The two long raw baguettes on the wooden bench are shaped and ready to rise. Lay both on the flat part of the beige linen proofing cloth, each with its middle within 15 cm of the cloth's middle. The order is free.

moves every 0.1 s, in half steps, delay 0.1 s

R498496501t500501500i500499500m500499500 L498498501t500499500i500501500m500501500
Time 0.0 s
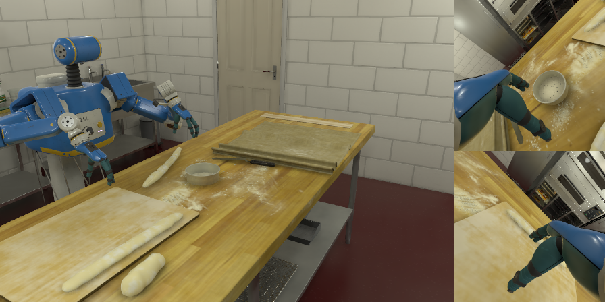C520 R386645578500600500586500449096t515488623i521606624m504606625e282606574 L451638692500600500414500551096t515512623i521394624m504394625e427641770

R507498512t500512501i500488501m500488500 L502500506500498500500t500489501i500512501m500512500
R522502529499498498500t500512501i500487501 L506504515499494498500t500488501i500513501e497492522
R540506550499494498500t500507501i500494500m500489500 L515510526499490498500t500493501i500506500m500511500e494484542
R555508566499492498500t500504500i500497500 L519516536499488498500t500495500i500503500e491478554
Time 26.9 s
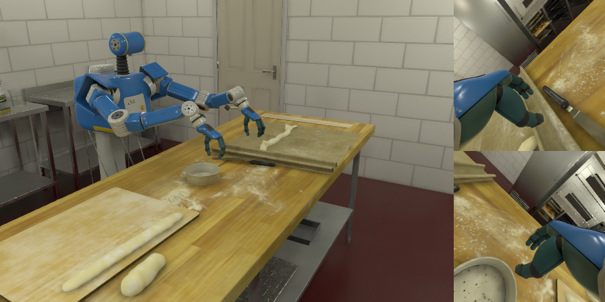C520 R486652653505600496584493446048t515515624i521578625m504578625e382620675 L532651724505600496416506553049t515485624i521422626m504422625e466625810

B500421500
B500420501
B501420501
B501419500
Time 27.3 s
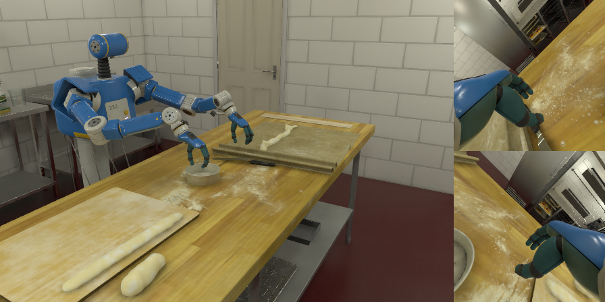C520 R469652624505600496584493447048t515515624i521578625m504578625e365620647 L516651695505600496416506553049t515485624i521422626m504422625e450625782

B501421500
B501421500
B501422500
B500422500
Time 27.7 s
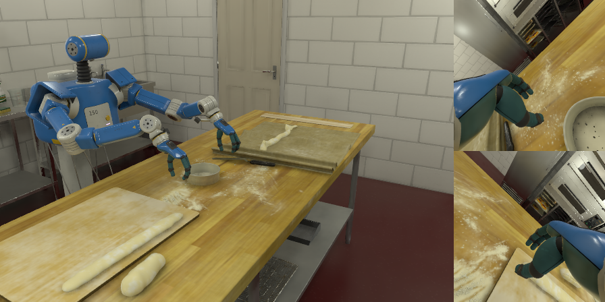C520 R453652596505600496584494447048t515515624i521578625m504578625e349620618 L499651666505600496416506553049t515485624i521422626m504422625e433625753

B500424500
B500426500
B501427500
B501429500
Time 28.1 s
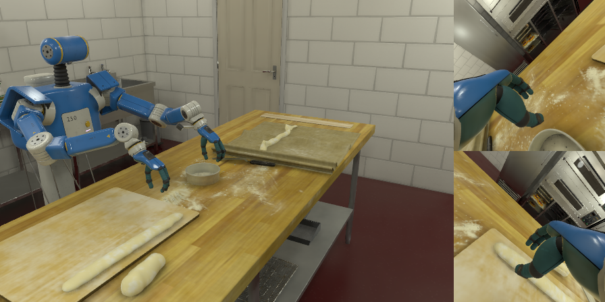C520 R437652568506600497584493447048t515515624i521578625m504578625e333620590 L483651639505600496416506553049t515485624i521422626m504422625e417625725

B501431500
B500434500
B500436500
B500440500
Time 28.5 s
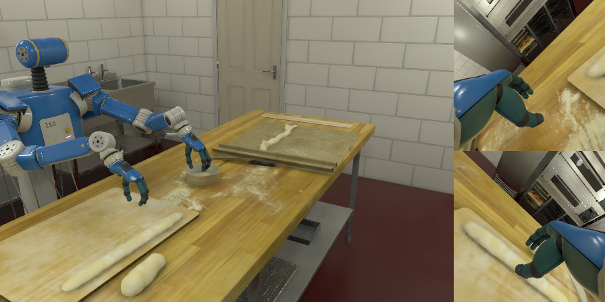C520 R423652544505600497584494447048t515515624i521578625m504578625e319620565 L469651614505600497416506553049t515485624i521422626m504422625e403625700

B501442500
B501445501
B501449501
B500453500
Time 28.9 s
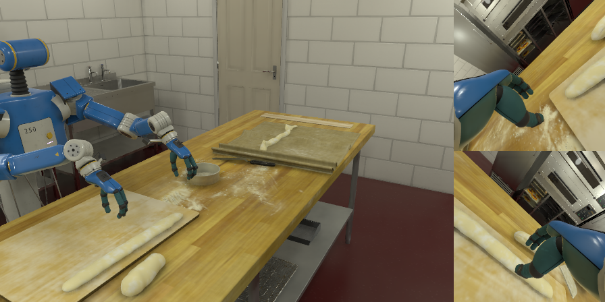C520 R412652523506600497584493447048t515515624i521578625m504578625e307620544 L458651594505600496415506553049t515485624i521422626m504422625e391625680

B500457500
B500460500
B500463500
B500468500
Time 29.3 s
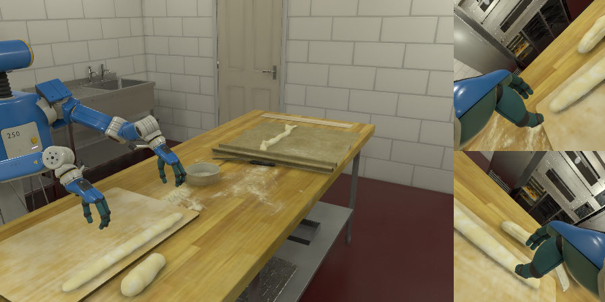C520 R403652508506600497584493447048t515515624i521578625m504578625e298620529 L449651579505600496415506553049t515485624i521422626m504422625e382625664

B500472500
B501476500
B500481500
B500486500
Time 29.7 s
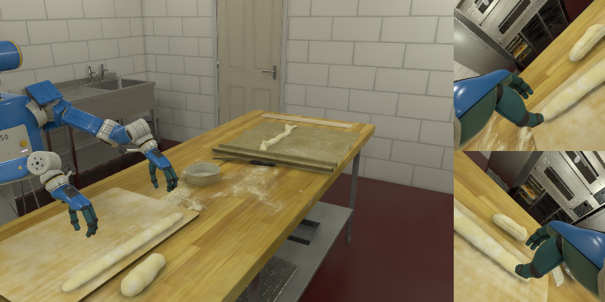C520 R397652498506600497584493447048t515515624i521578625m504578625e292620518 L443651569505600497415506553049t515485624i521422626m504422625e376625653

B500490500
B500494500
hold
hold
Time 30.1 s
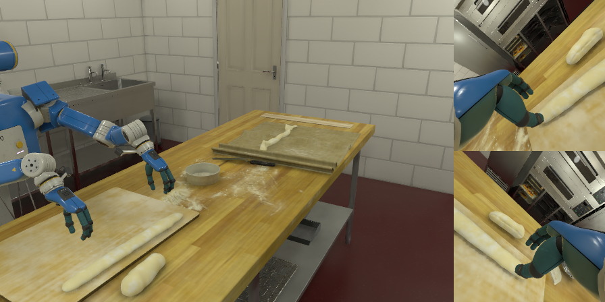C520 R396652495506600497584493447048t515515624i521578625m504578625e290620514 L442651566505600497415506553049t515485624i521422626m504422625e374625649

hold
hold
hold
hold
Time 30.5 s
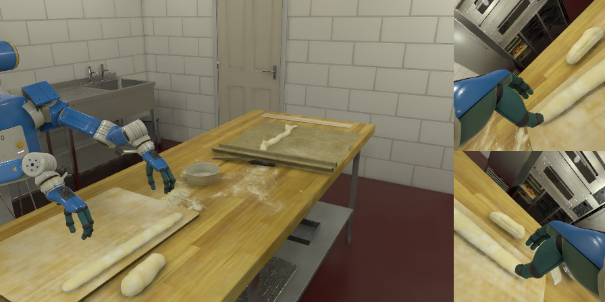C520 R396652496505600496584493447048t515515624i521578625m504578625e290620514 L442651567505600496415506553049t515485624i521422626m504422625e374625649

R504516495t500489500i500511500m500511500 L502516493t500510500i500489500m500489500
R509538486t500487500i500513500m500514500 L508538487t500513500i500487500m500486500
R514564479 L513566478i500489500
R516578475 L515578474500500497500
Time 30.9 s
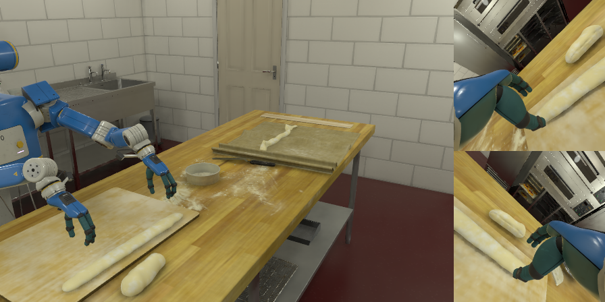C520 R397657494505600497584494447069t515505624i521589625m504589625e290621515 L443656565505600496415506553069t515495624i521411626m504411626e373626647

R514584479499498498500 L510584477
R508578487i500501500 L505578486
R502564496 L500566497
R498550501 L500552503
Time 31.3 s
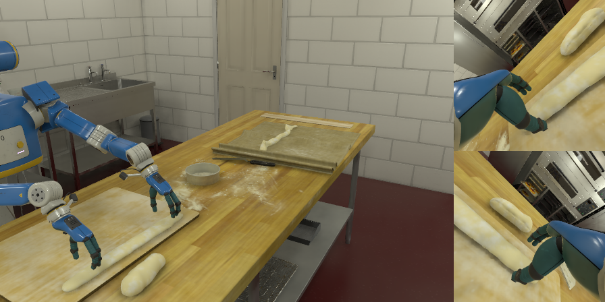C520 R400673490506600497585493448075t515502624i521591625m504592625e293627519 L445673560506600497415506553075t515498624i521408626m504408625e369628641

R498536504 L498538504
R497528502 L498526504
L497514502
hold
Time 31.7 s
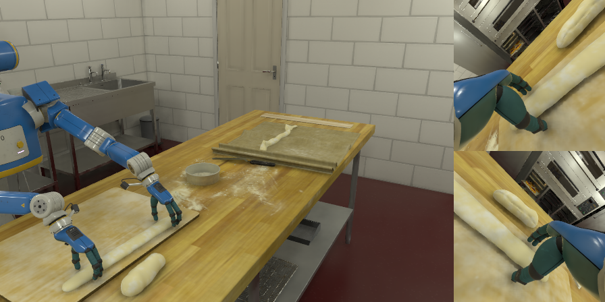C520 R400680490506600496585493448075t515501624i521592625m504592625e294630521 L445680560506600497416507553075t515498624i521408626m504408625e367630639

R497500502
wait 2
Rt500505500i500495500m500495500 L497498502t500494500i500504500m500505500
R498498501 L497496502
Rt500505500i500495500m500495500 Lm500505500
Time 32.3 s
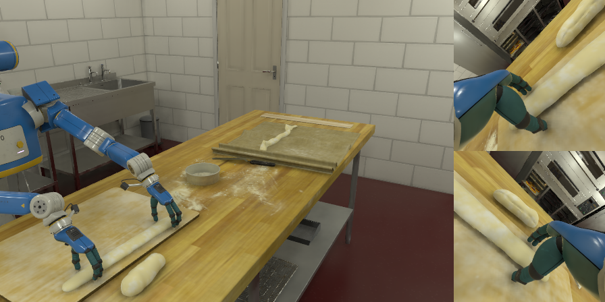C520 R400680490506600496585493448073t515502624i521591625m504591625e294630521 L445681561506600497416507553073t515497624i521409626m504409625e367630639

Rt500506500i500495500m500495500 Lt500495500i500504500m500505500
Ri500495500m500495500 Lt500495500m500505500
Rt500506500i500495500m500495500 Li500504500m500505500
Rt500505500i500495500m500495500 Lt500496500i500504500m500505500
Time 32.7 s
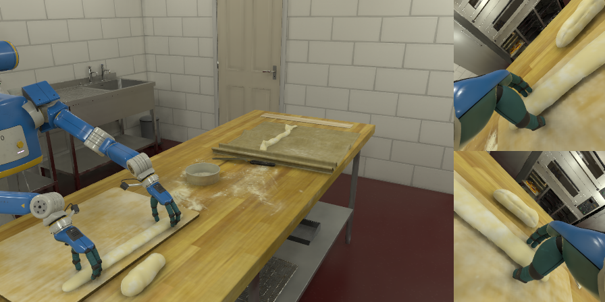C520 R400680490506600496585493448061t515507624i521584625m504584625e294630521 L445681560506600497416507553060t515490624i521415626m504416626e367630639

Rt500505500i500495500m500495500 Lt500496500i500504500m500505500
Rt500505500i500495500m500495500 L498498501t500496500i500505500m500505500
Rt500505500i500495500m500495500 Lt500496500i500505500m500505500
Rt500505500i500495500m500495500 L497498502t500496500i500505500m500506500
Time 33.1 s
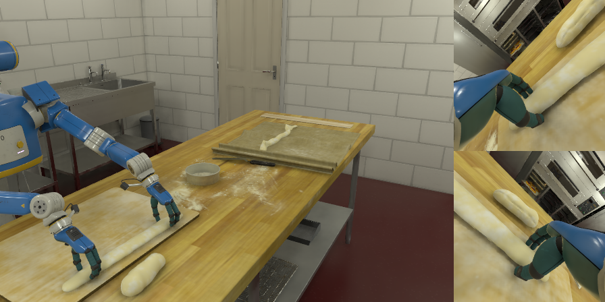C520 R400680490506600496585493448051t515512624i521578625m504578625e294630521 L445681560506600497416507553050t515486624i521419626m504421626e367630639

Rt500505500i500495500m500495500 Lt500496500i500505500m500506500
Ri500495500m500495500 Lt500496500i500506500m500506500
Rt500505500i500495500m500495500 Lt500496500i500506500m500506500
Ri500494500m500495500 Lt500496500i500507499m500507499
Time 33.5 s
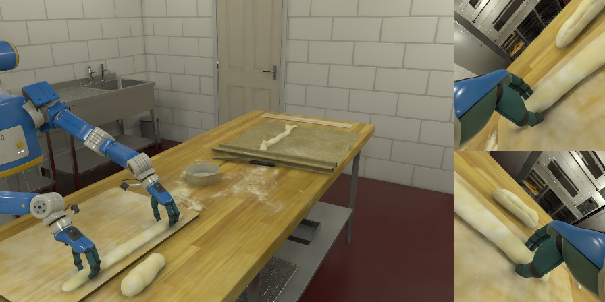C520 R400680490506600496585493448042t515516624i521573626m504573625e294630521 L445681560506600497416507553043t515483624i521424626m504426626e367630639

Rt500505500i500494500m500495500 Lt500495500i500507499m500507499
Rt500505500i500493500m500494500 Lt500495500i500507500m500507499
Rt500505500i500493500m500494500 Lt500494500m500506500
R498500504t500501500i500492499m500494499 L497500502t500494500i500506500m500506500
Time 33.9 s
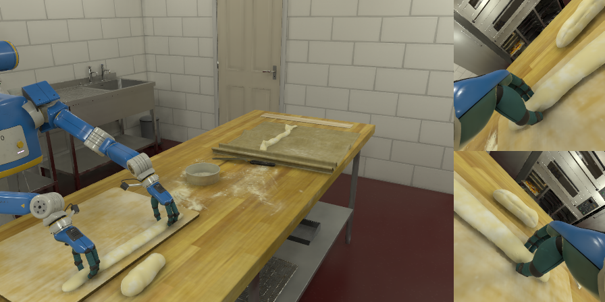C520 R400680490506600496585493448035t515518625i521569626m504569626e294630521 L445681560506600497416507553036t515481625i521430626m504431626e367630639

Ri500491499m500493499 Lt500493499i500508499m500507499
Ri500491499m500493499 Lt500492499i500509499m500503499
Ri500492499m500494499 Lt500497499i500506499
Ri500497499m500494499 Lt500493499m500504499
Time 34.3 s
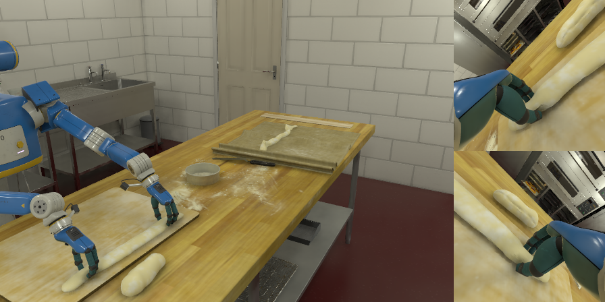C520 R400680490506600496585493448030t515518625i521562626m504564626e294630521 L445680560506600496416507553029t515478625i521434626m504435626e367630639

Rm500494499 Lt501490498i499507498m500506498
Rm500494499 Lt501486497i499509497m500507498
Rm500494500
Rt501507499i500496499m501498499
